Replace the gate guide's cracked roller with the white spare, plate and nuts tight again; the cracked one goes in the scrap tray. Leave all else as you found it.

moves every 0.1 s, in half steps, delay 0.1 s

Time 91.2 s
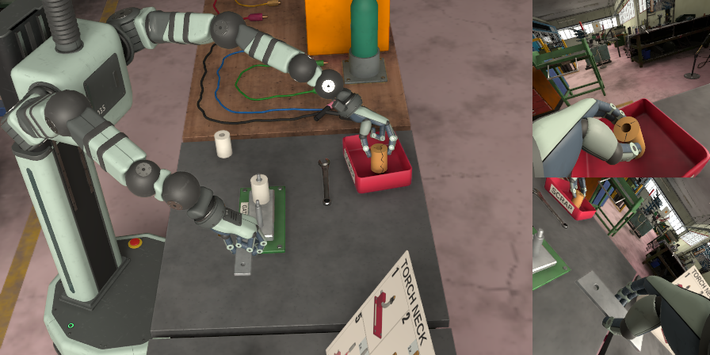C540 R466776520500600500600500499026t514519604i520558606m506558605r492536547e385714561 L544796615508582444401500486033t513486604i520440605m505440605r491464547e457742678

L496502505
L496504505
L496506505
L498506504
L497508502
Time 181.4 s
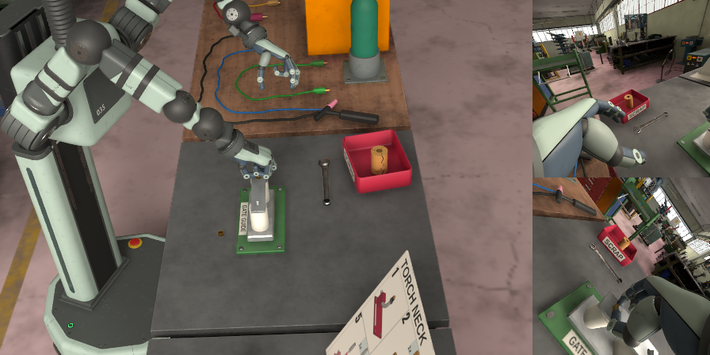C540 R473788587500600500600500502002t514527591i516548592m506537554r492534549e393698599 L486763645496577436400500507060t513497604i520425606m505424606r491466555e439710740

R496500498500526500500
R496500498500526500500r500501499
R496500498500528500500
R496500498499526498500e502500506
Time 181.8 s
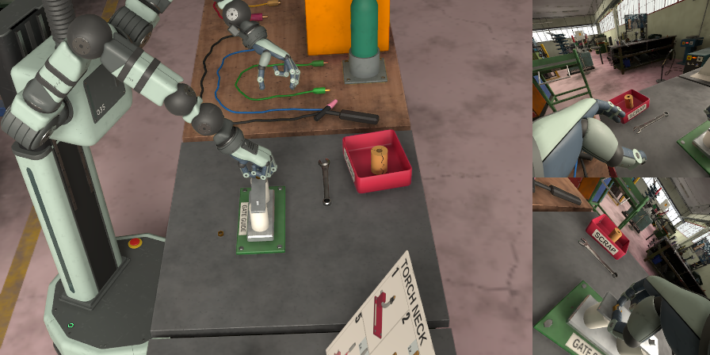C540 R474788587500600500599500483003t514527591i516548592m506538553r492534548e393697604 L486763645496577436400500507060t513497604i520425606m505424606r491466555e439710740

R496500498499520498500
R496500498500512500500r499501499
R496500498500508500500
R496500498500508500500
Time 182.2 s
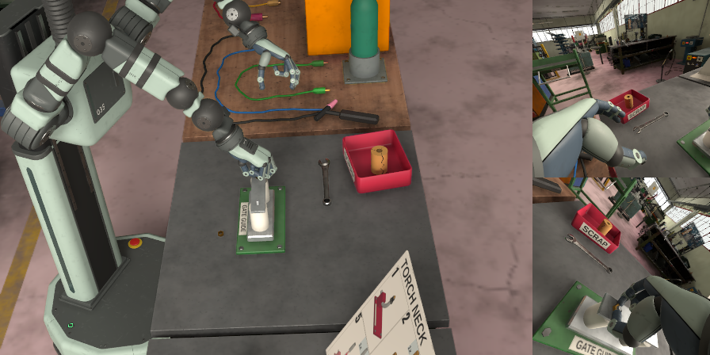C540 R473788587500600500595500470003t514527591i516548592m506538553r492535547e393697605 L486763645496577436400500507060t513497604i520425606m505424606r491466555e439710740

R496500498500510500500e503504498
R496500498500510500500e503504493
R496500498500516500500e504504495
R494500499500522500500
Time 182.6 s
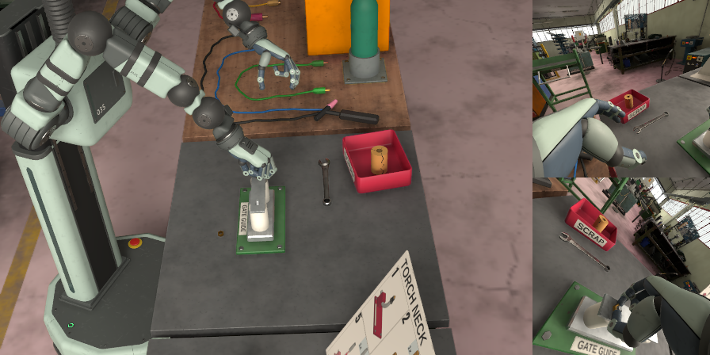C540 R473788587500600500593500463003t514527591i516548592m506538553r491536547e393697604 L486763645496577436400500507060t513497604i520425606m505424606r491466555e439710740

R494500499500526500500e508506504
R494500499500526500500e509508499
R494500499502528499500
R494500499500526500500e511510502
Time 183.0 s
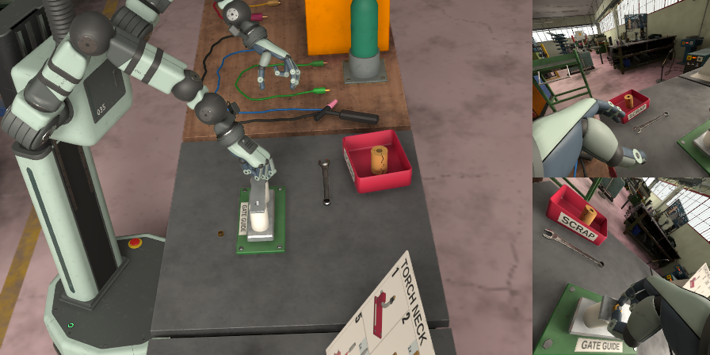C540 R473788587500600500584500446003t514528591i516548592m506538553r491536547e394698605 L486763645496577436400500507060t513497604i520425606m505424606r491466555e439710740

R494500499500522500500
R494500499500516500500e509508496
hold
hold
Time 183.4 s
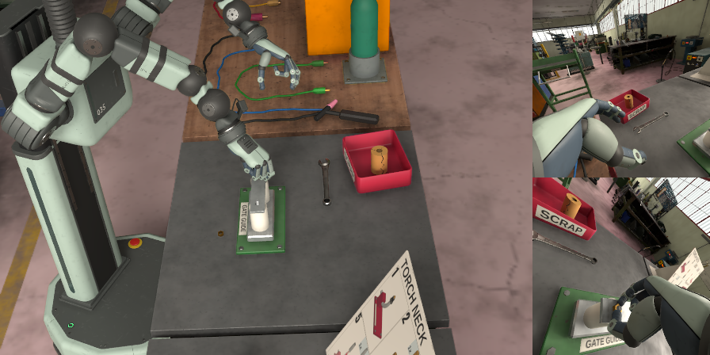C540 R473788587500600500576500435003t514528591i516548592m506538553r491536547e395699605 L486763645496577436400500507060t513497604i520425606m505424606r491466555e439710740

hold
R497498499
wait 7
Rt503516490i503483488
Rt501505498i501494497
Rt500499500i500501500
hold
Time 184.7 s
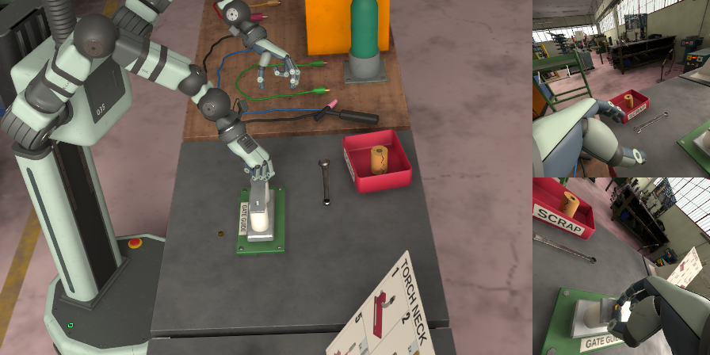C540 R473788587500600500576500435003t514527591i516548593m506538553r491536547e395699605 L486763645496577436400500507060t513497604i520425606m505424606r491466555e439710740

Rt500498500i500501500
Ri500501500
Rt500496500i499503500
Rt500494500i499509499m500499503r500499503
Rt500494500m500499506r500499504
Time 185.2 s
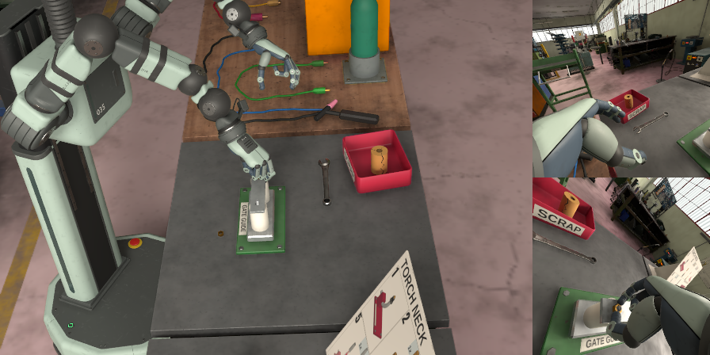C540 R473788587500600500576500435009t513523591i515552593m506538553r491536547e395699605 L486763645496577436400500507060t513497604i520425606m505424606r491466555e439710740

Rt500497500i499506499m500498506r500499504
Rm500500506r501499505
Rt501501500r501499504
Rm500500503r500499504
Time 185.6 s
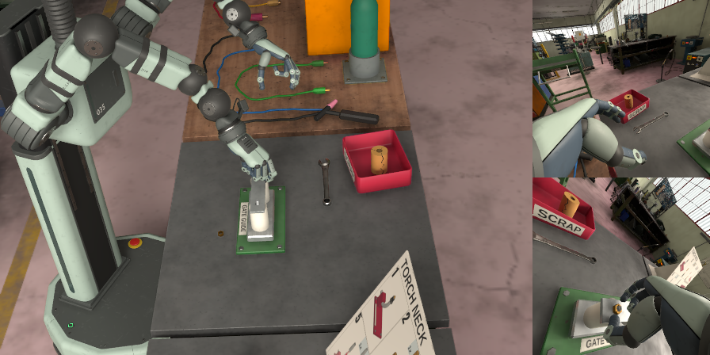C540 R473788587500600500576500435015t514520591i514558592m506537561r492534553e395699605 L486763645496577436400500507060t513497604i520425606m505424606r491466555e439710740

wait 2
Rr500500501
R497500499500498500500
R496500498500492500500
R496500498500484500500
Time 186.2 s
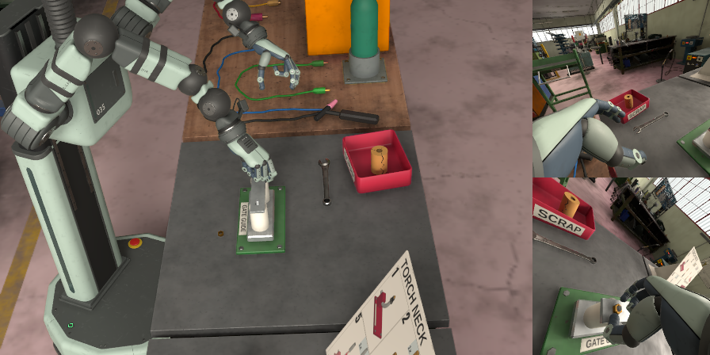C540 R473788587500600500577500436014t514521591i514558592m506536562r491533556e395699605 L486763645496577436400500507060t513497604i520425606m505424606r491466555e439710740

R497498499502472499500
R497498499502464499500
R499498498500462500500
R499498498500462500500
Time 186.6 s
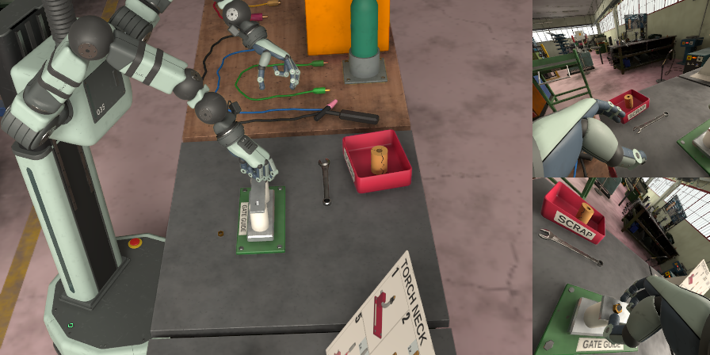C540 R473788587500600500589500453014t514521591i514558592m506536562r491534556e392697599 L486763645496577436400500507060t513497604i520425606m505424606r491466555e439710740

R497500499500462500500
R498498501502462499500
R498498501502462499500
R497498499500462500500
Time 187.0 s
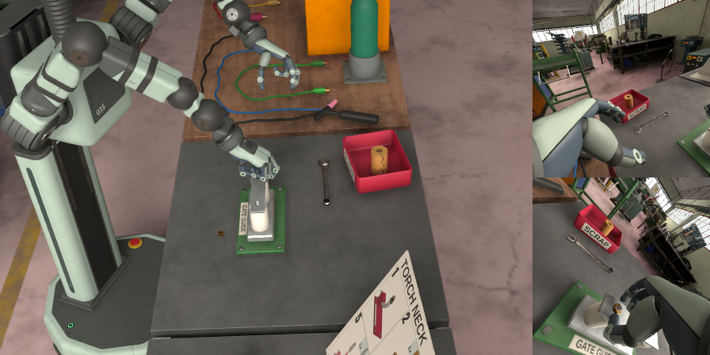C540 R473788587500600500598500480014t514521591i514558592m506536562r491534556e391697592 L486763645496577436400500507060t513497604i520425606m505424606r491466555e439710740

R497498499500460500500
R499498498502462499500
R500498500502462499500
R498498501500464500500
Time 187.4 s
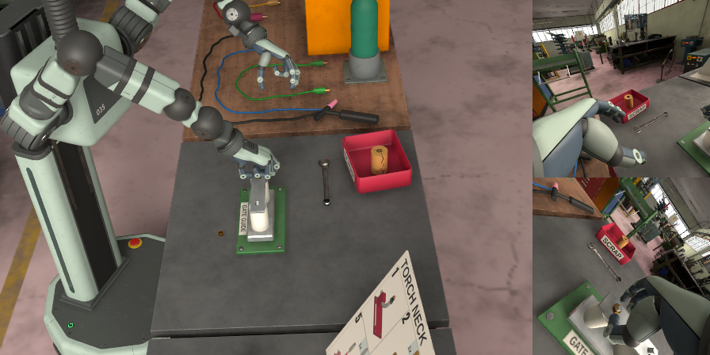C540 R473788587500600500600500509014t514521591i514558592m506536562r491534556e390699586 L486763645496577436400500507060t513497604i520425606m505424606r491466555e439710740

R497498499500470500500
R497498499500478500500
hold
hold
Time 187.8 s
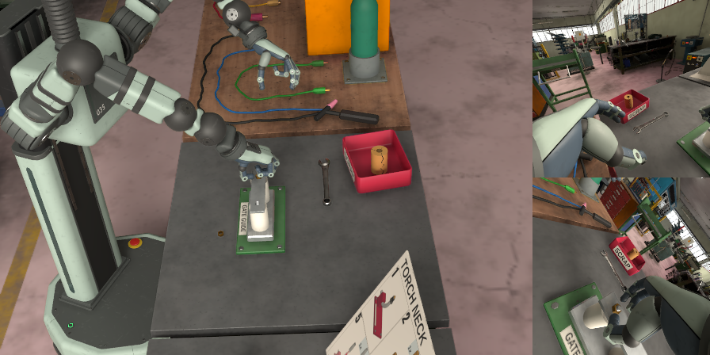C540 R474788587500600500596500528014t514521591i514558592m506536562r491534556e390701583 L486763645496577436400500507060t513497604i520425606m505424606r491466555e439710740

hold
hold
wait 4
R498498501502494499500t500503500i500496500
R498498501502488499500t500505500i500495500
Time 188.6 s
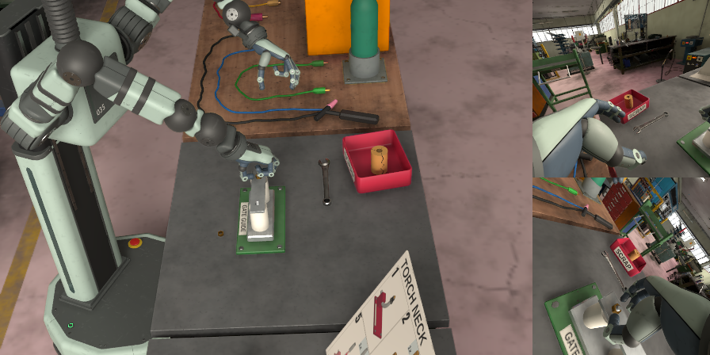C540 R474788587500600500596500528014t514521591i514558592m506536562r491534556e390701583 L486763645496577436400500507060t513497604i520425606m505424606r491466555e439710740

R497500499500486500500
R497500499500486500500i501495500
Ri501495500
Rt500501500i501495500
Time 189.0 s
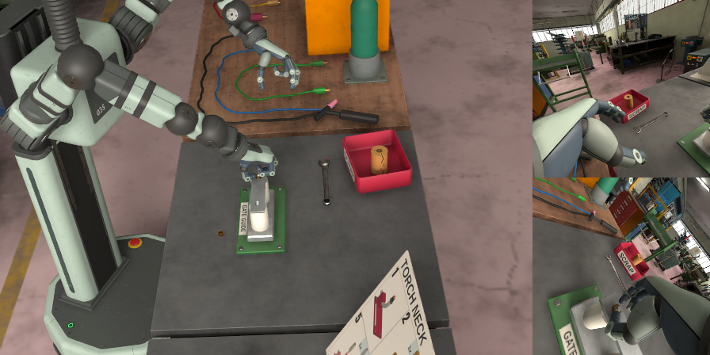C540 R474788587500600500593500538006t514526591i515553592m506536562r491534556e391702581 L486763645496577436400500507060t513497604i520425606m505424606r491466555e439710740

Rt500497500i500495500
Ri500495500
Rt500498500i500499500
Rt501509496i502492495m500500499r500500499
Rt502518491i503485489m500500498r500500497
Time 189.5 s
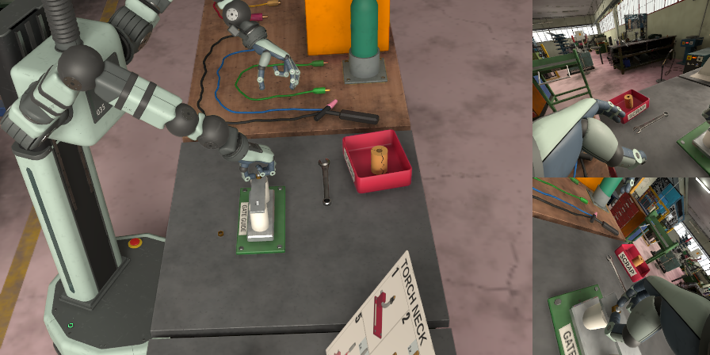C540 R474788587500600500593500538006t514524591i515548592m506536562r491534556e391702581 L486763645496577436400500507060t513497604i520425606m505424606r491466555e439710740

Rt503523487i505481484m500500497
hold
Rt503522487i505479483m500500497r500500498
Rm500500497r500500498
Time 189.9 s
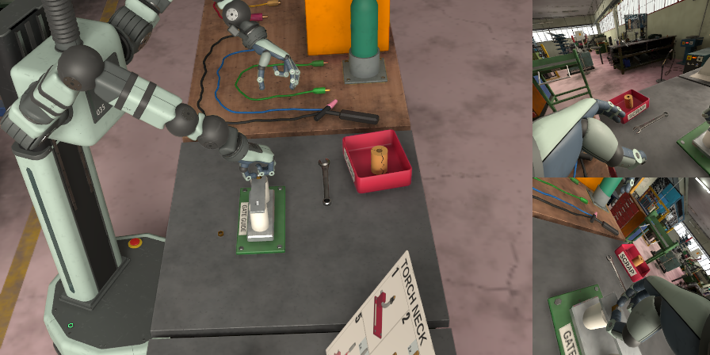C540 R474788587500600500593500538002t515527590i515548592m506536559r491534553e391702581 L486763645496577436400500507060t513497604i520425606m505424606r491466555e439710740

Rt503522486r500500498
Ri506478482m500500497r500500498
R497500499499506498500
R497500499499512498500m500500497r500501498
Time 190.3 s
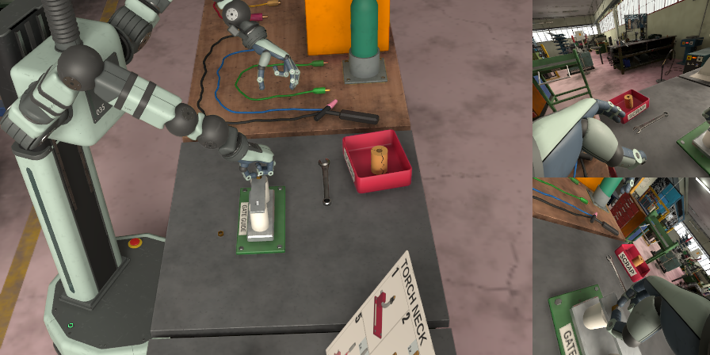C540 R473788587500600500593500537002t515527590i515548593m506536556r491534550e390702581 L486763645496577436400500507060t513497604i520425606m505424606r491466555e439710740

R497502499500518500500
R497502499500524500500
R497502499500528500500i506478481m500501499r500501498
R496502498500528500500
